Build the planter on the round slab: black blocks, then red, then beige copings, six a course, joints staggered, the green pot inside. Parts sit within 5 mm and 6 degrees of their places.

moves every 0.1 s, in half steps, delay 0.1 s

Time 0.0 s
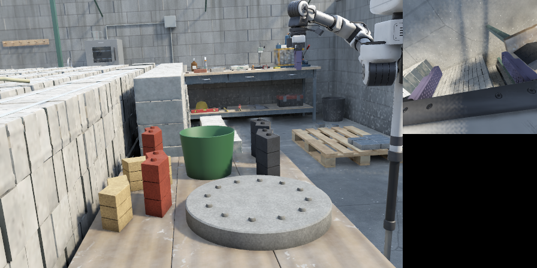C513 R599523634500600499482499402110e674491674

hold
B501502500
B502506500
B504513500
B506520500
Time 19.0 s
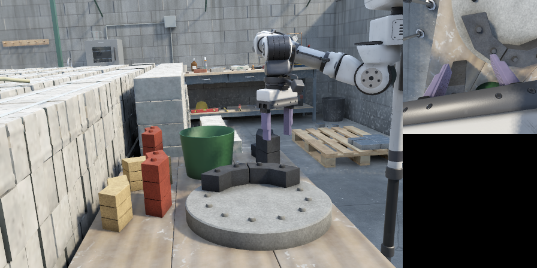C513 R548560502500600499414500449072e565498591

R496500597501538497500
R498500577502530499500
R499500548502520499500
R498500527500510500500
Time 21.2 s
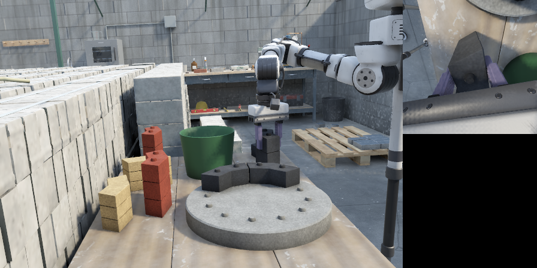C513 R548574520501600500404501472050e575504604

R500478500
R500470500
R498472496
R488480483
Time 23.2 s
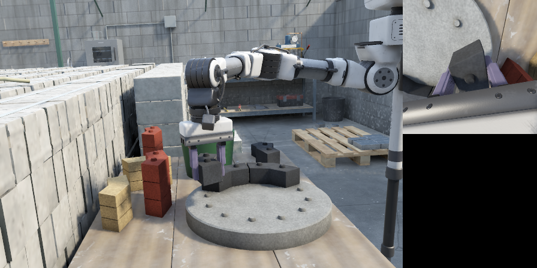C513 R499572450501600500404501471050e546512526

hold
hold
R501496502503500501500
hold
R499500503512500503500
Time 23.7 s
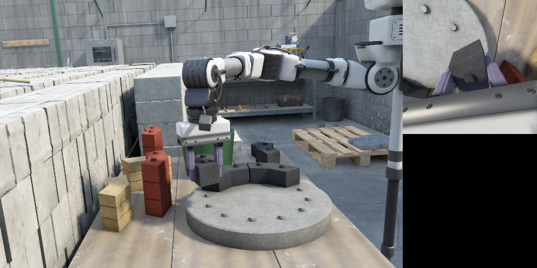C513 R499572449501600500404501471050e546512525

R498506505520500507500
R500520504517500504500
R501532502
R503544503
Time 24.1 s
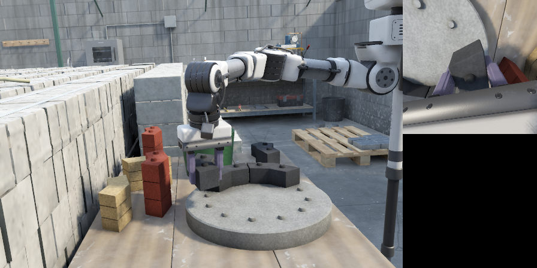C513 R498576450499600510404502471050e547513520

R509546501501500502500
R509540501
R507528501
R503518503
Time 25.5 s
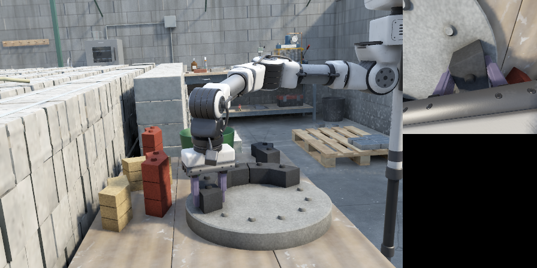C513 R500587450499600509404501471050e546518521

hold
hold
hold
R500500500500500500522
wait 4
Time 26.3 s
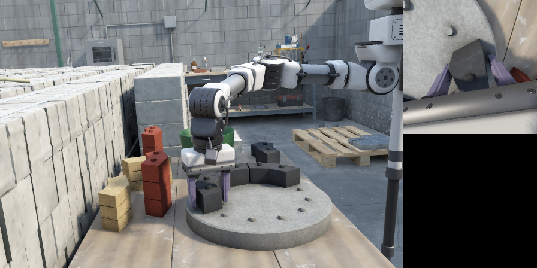C513 R500587450499600509404501471072e546518521

hold
R501498502
R501490502
R501476502
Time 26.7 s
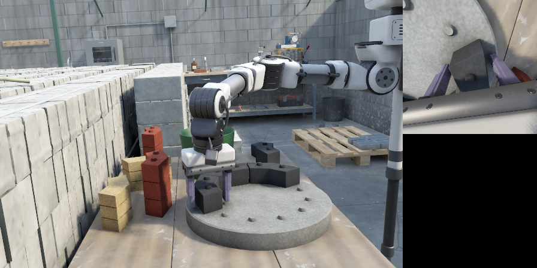C513 R500586450498600509404501471072e546518522

R500450500503500501500
R501428502
R505414507500502500500
R509416522
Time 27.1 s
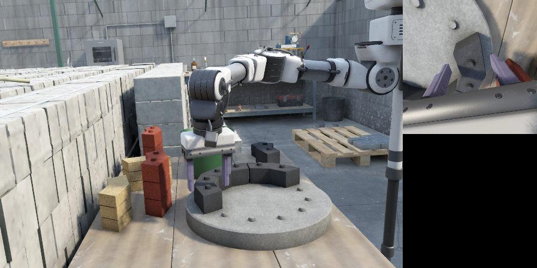C513 R500573450498600510404501471072e547511522

R520434546499506498500
R531456572497510499500
R540478598497514499500
R549492614497514499500
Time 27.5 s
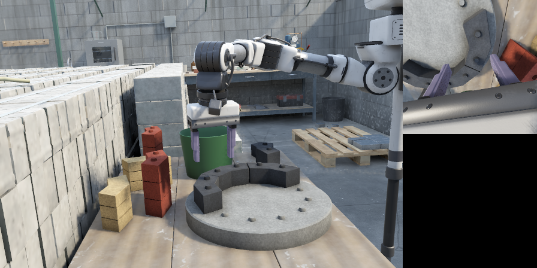C513 R506562464499600508403501477072e547503540

R551500619497516499500
R552502621497516499500
R552500621497516499500
R552500621497516497500
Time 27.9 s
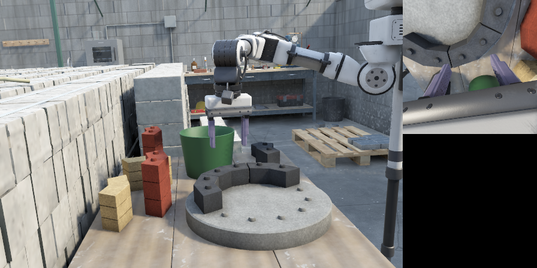C513 R517562489499600506401500488072e553499568

R552500621497516497500
R552500621497516499500
R553500623497516499500
R553500623497516499500
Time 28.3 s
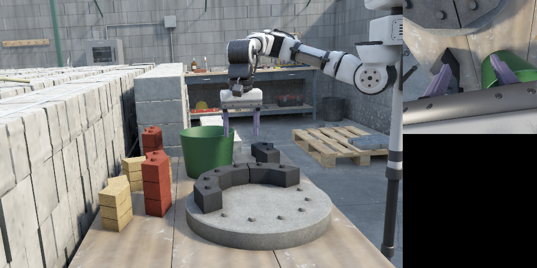C513 R530562517500600503400500501072e567497593

R552500621497516497500
R552502621497516497500
R550510622497516499500
R550522620497516499500
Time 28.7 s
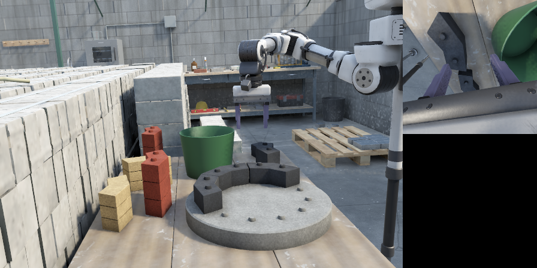C513 R541563542500600501401500513072e590498613

R550544616497516499500
R546562607499514498500
R536574583499510498500
R525572557500508500500
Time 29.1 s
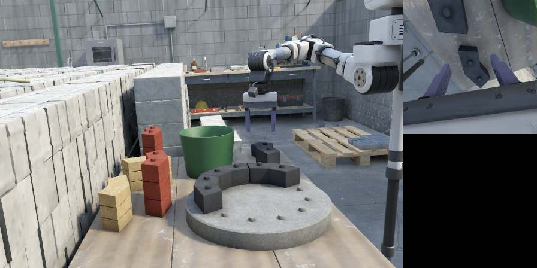C513 R549574560501600499402501521072e612506625

R513554529
R505532511
hold
R500504500
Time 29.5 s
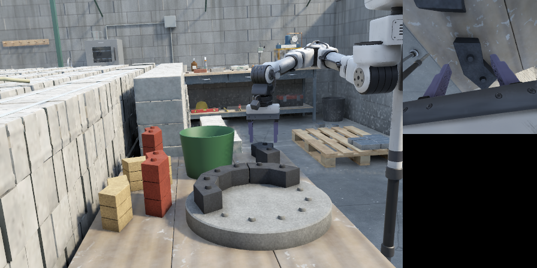C513 R551582564500600499403501523072e615509626

hold
hold
R497522499
R497546499
R497562499
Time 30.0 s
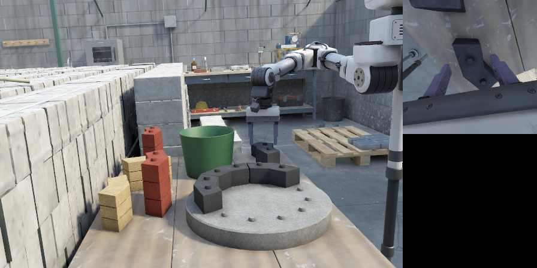C513 R551586564501600499403501523072e614512626

R500562500500500500465
R500548500
R500528500
hold
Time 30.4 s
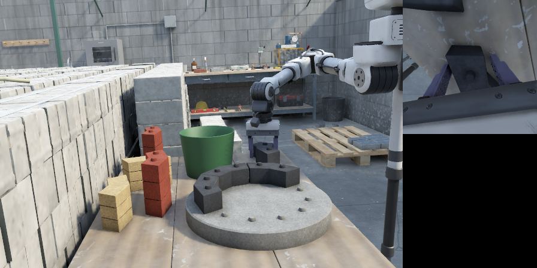C513 R551597564501600499403501523054e612517627

R500502500
hold
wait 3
R500488500
R500474500
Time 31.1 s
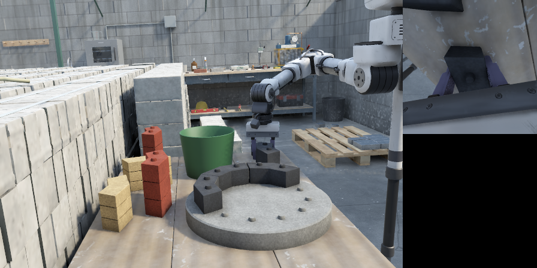C513 R551596564501600499403501523050e612517627

R500446500
R501420497
R502398484
R503394466
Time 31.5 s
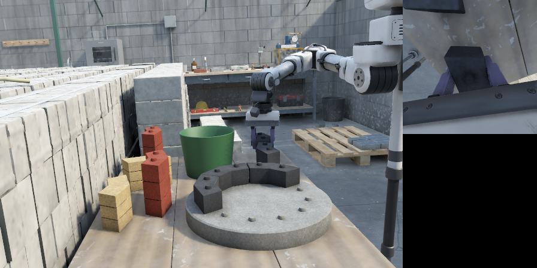C513 R551582563500600499403501523050e614509626

R505404435
R508422407
R511446384
R511468373
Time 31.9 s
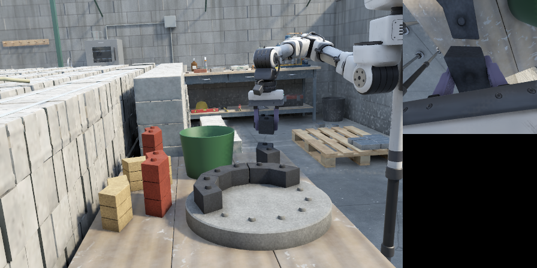C513 R552566545501600499403501523050e603499619

R510486367e386488438
R510496367e375516428
R513498368e380512414
R513498368e393492398
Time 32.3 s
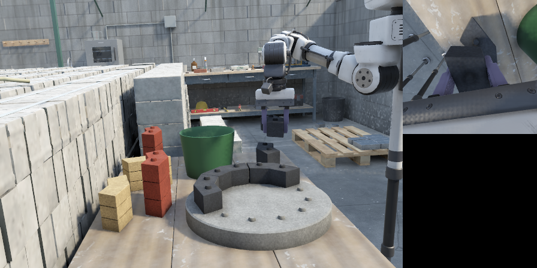C513 R555564514501600499403501523050e578499604

R511496369
R511496369e407508381
R511496369e416520375
R513500368e430512369
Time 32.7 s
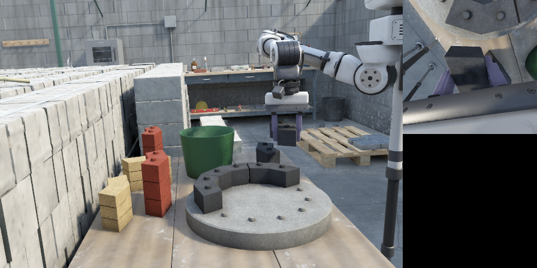C513 R557564490501600500403501523050e558499580

R513510368
R512520371
R509528380
R509530394
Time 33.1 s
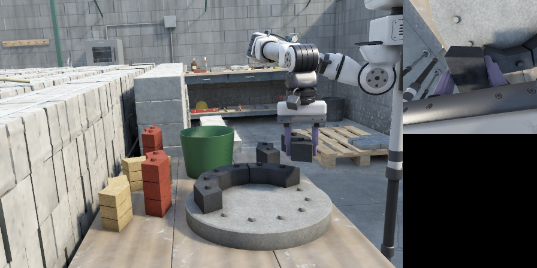C513 R559570461501600500403501523050e548501552

R505520421
R503506451
R499498478
R498496496502498499500
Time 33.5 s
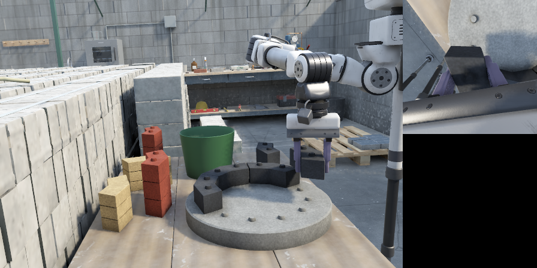C513 R560572452501600500403501523050e547503540

hold
R498496501
R500500500
R500516500503500501500
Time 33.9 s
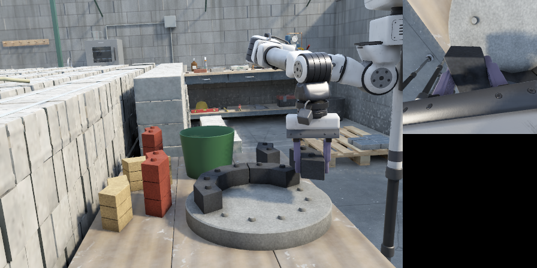C513 R559573452502600500402501522050e547503540

R498536501
R494548501501500502500
R492550501
R492540501
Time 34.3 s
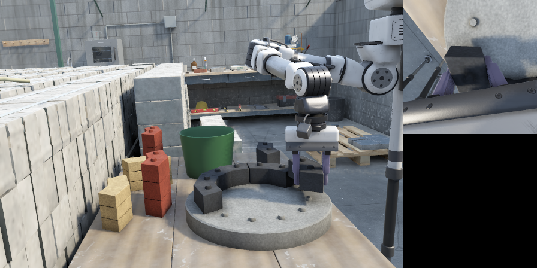C513 R558582452501600500402501522050e546507539

R496532500500500500522
R498520501
R500512500
R500502500
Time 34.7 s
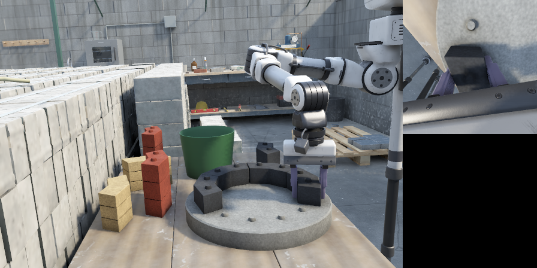C513 R558587452501600500402501522063e545510539

hold
hold
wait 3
R500490500
R500478500
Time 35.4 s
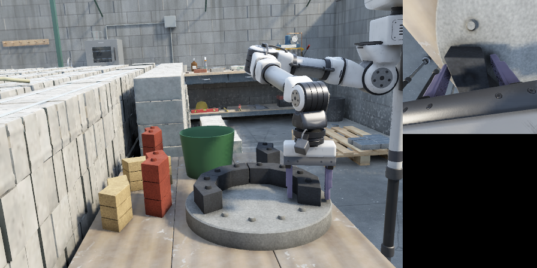C513 R558587452501600501402501522072e545510538

R500456500
R500438500
R501436502
R501446506
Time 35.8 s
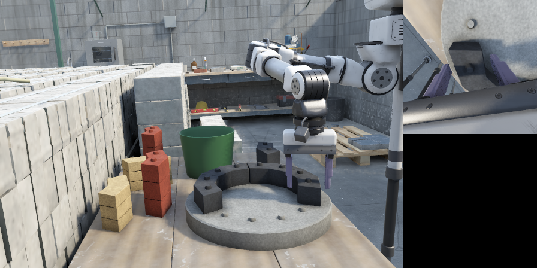C513 R558577452501600500402501522072e547504540

R497466523500496500500
R493484544500490500500
R488496573500484500500
R483500597500480500500
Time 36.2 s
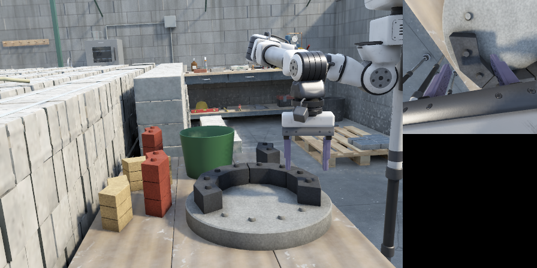C513 R557571458501600500402500517072e548502549

R481500613500476500500
R482500621502474499500
R481500622502474499500
R481500622502474499500
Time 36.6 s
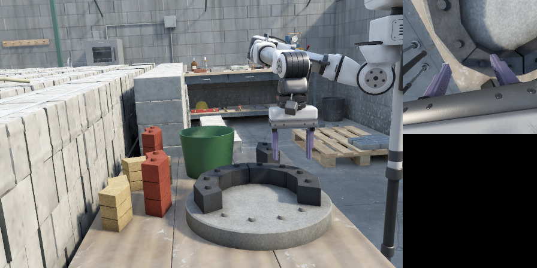C513 R553571485500600500400500497072e554503574

R481500622500474500500e558522619
R482500619500474500500
R483500612501478497500
R485500596502480499500
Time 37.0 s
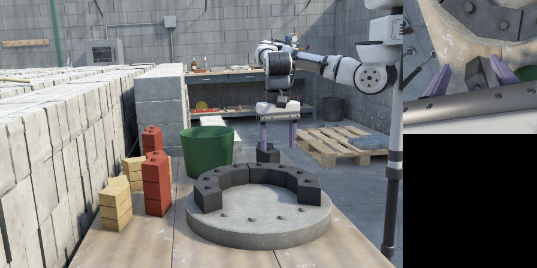C513 R550571507500600499402500481072e568507598

R490500568500486500500
R494500542500490500500
R497500519
R499500507
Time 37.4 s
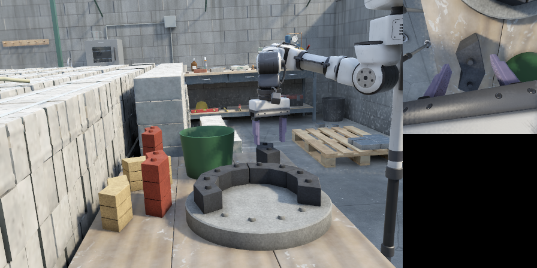C513 R548571520501600499404500472072e576509606

hold
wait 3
R499502498
hold
hold
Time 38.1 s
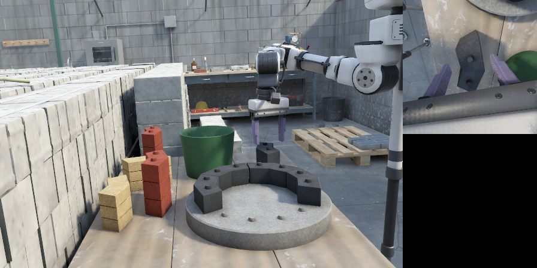C513 R548571520501600499404500472072e575509606

hold
R499522498
R499546498500502500500
R500562500
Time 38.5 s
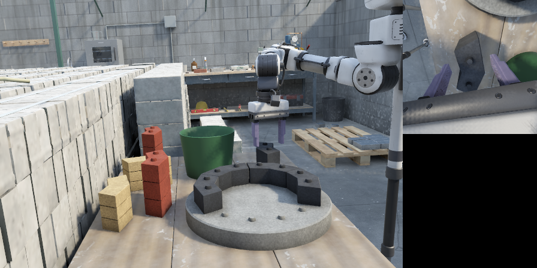C513 R548577520501600499404501473072e575511606

R500562500500500500465
R500546500
R500528500
R500512500
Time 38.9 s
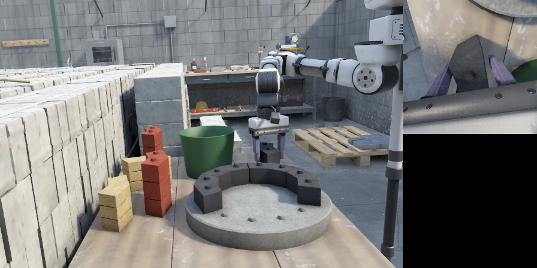C513 R548585520501600499404501472050e573515605

hold
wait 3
R500492500
R500478500
R501452497
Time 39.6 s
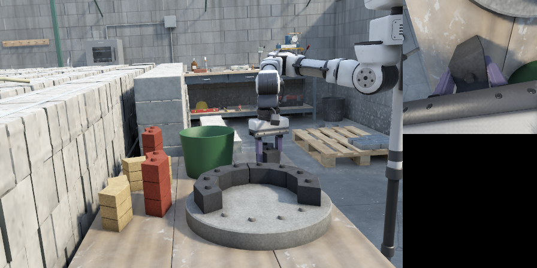C513 R548583520501600498404501472050e574515606

R501434493503496501500
R502432473503480501500
R503446451502464499500
R505466420502444499500
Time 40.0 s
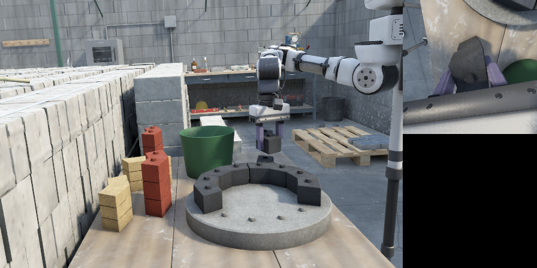C513 R548572514501600499408501460050e571509601

R506484397500426500500
R506494382501416502500
R507498379501412502500
R506498378501410502500
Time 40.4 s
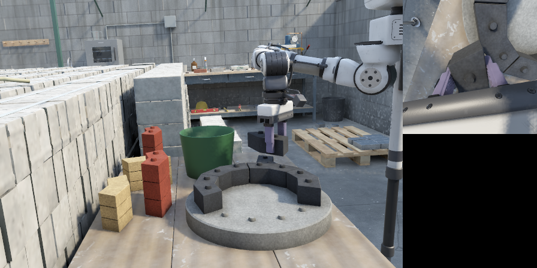C513 R549571491501600500446500416050e555510581

R506496378501410502500
R508496377501412502500
R508496377498412501500
R506496378498412501500
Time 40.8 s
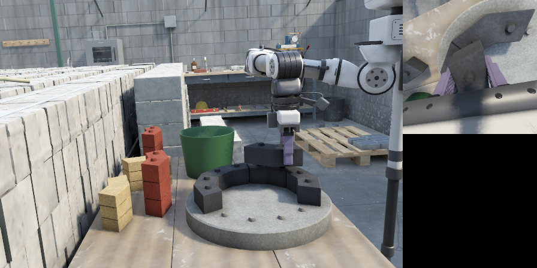C513 R550571462502600500517499401050e546513555

R504496378499412503500
R506500387499418503500
R506502402499430503500
R501502432499450503500
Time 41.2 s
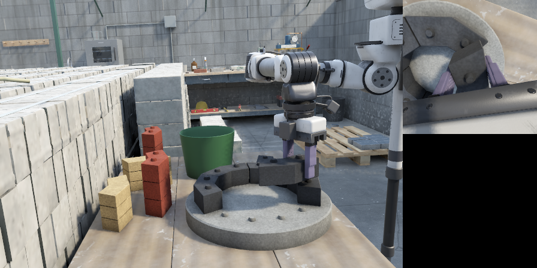C513 R551572440502600500566499425050e545515531

R500498459499468503500
R498496481
hold
R498496501498500501500
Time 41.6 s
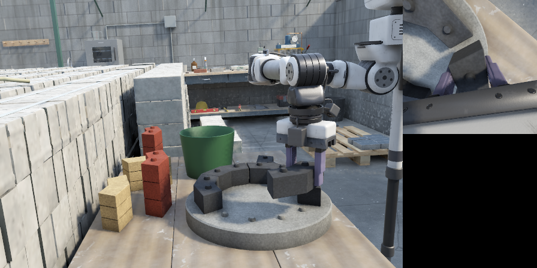C513 R551572436501600500573499432050e546516525

hold
hold
R500494500499500503500
hold
R500506500
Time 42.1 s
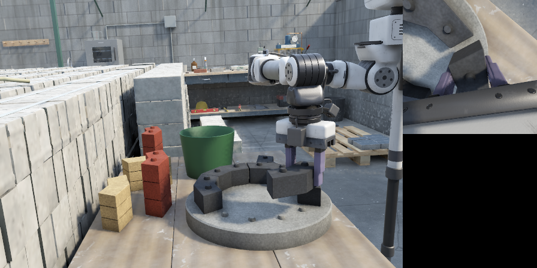C513 R551572436501600500574499432050e545516526

R501526502
R500544504
R496550506e496534511
R494544507e497530508
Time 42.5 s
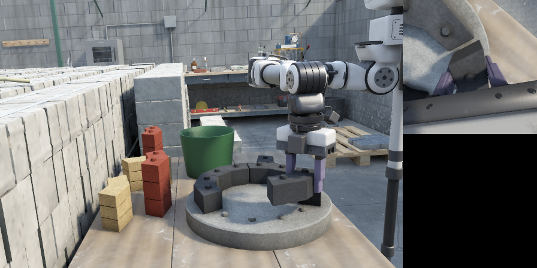C513 R551579437501600500574499432050e545521526

R496534506
R497526503500500500522
R498516501
R500508500
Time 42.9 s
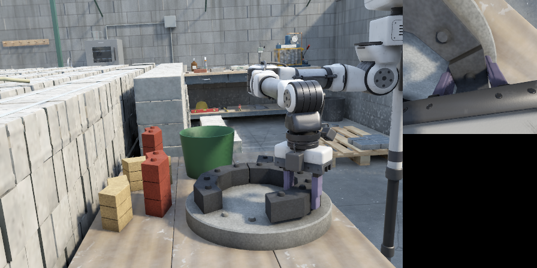C513 R550587438502600500574499432050e545524527

hold
hold
hold
hold
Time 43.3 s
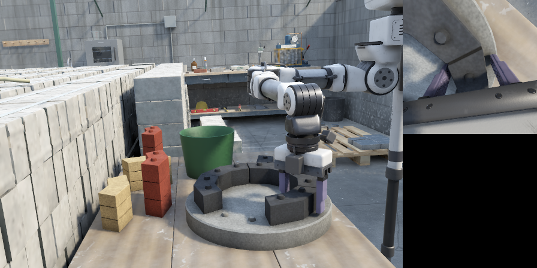C513 R550587438501600500573499432072e545524527

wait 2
R500490500
R500474500
R500452500
R500438500
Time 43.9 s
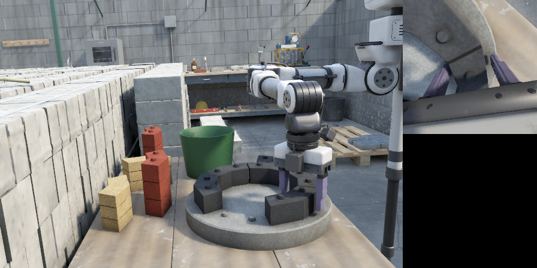C513 R550584438501600500574499432072e545522527

R500446500
R501464502500502500500
R499482513500512500500
R499494533500524500500
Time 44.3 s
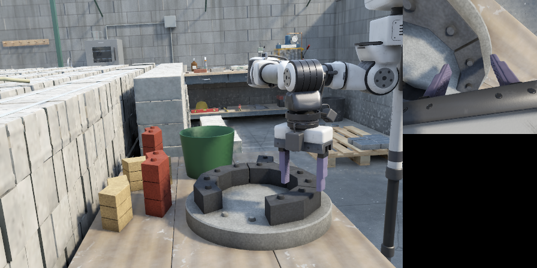C513 R550574438501600500573499431072e545517528

R497500564500546500500
R495500594500568500500
R493498616500586500500
R494498627500594500500
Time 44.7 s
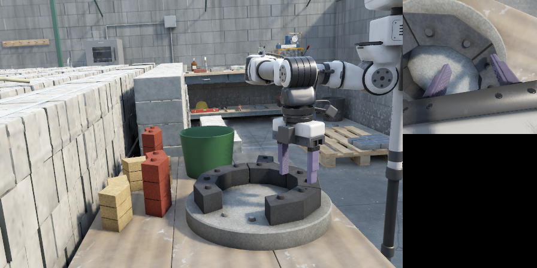C513 R550573454500600500541500409072e545515546

R493500631499596498500
R494502633499598498500
R494500633501598497500
R494500633502598499500e556490624
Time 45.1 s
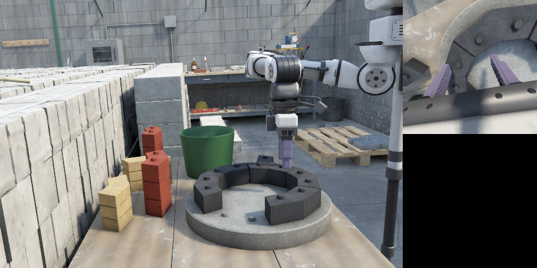C513 R549573481500600499472499404072e552513575

R495502631502598499500e566496622
R494510629501596497500e575496614
R495524615501586497500e573504599
R495538596500570500500e566510578
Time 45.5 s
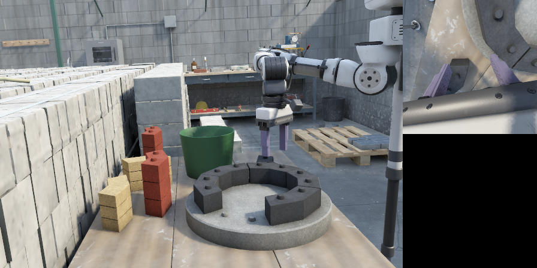C513 R548575511501600499413500450072e567512599

R496540563500546500500
R498530536502526499500
R499516513502510499500
hold
